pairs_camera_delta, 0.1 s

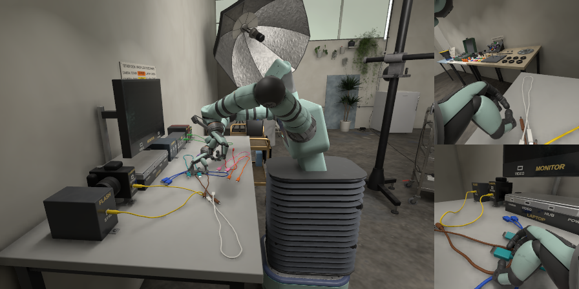R -80 141 1058, 17 89 -42, -97 8 -22, 14, tips 14 20 90, 14 58 91, 5 36 62. L -11 60 824, -31 94 -12, -75 -16 64, 0, tips 14 -32 90, 15 -47 92, 5 -36 63. Base. Camera 423, -2 -96 -27

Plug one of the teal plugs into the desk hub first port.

R: position x=+0 y=+2 z=+0 rotation rx=+0.0 ry=+0.1 rz=-0.3 grip=+1 thumb thumb_x=-1 thumb_y=-1 thumb_z=+0 index index_x=-1 index_y=+1 index_z=+1 middle middle_x=+0 middle_y=+0 middle_z=+1 | L: position x=+0 y=+0 z=+0 grip=+1 thumb thumb_x=+0 thumb_y=+0 thumb_z=+0 index index_x=+0 index_y=+0 index_z=+0 middle middle_x=+0 middle_y=+0 middle_z=+0 | base forward=+0 left=+0 turn_left=+0.0
